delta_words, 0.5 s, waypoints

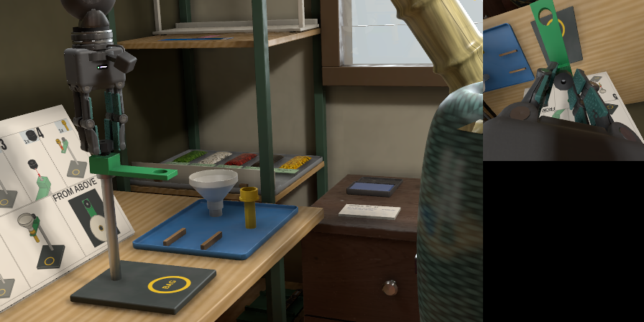R -237 233 1156, 0 100 -1, -82 0 -57, 31. Camera 487, -1 24 97, 100 5 0

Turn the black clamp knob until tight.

R down 1 cw 29 open 11
